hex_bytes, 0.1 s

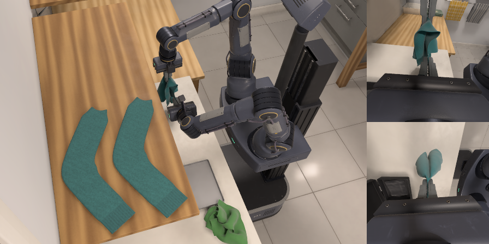R -28 1201 1062, 0 100 0, 92 0 38, 3. L 7 1260 989, -28 40 87, 95 -1 30, 2. Base. Camera 1466, 3 82 57, 100 -3 0

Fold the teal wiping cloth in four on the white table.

800800800800800800A39800800800800800800FFF800800800
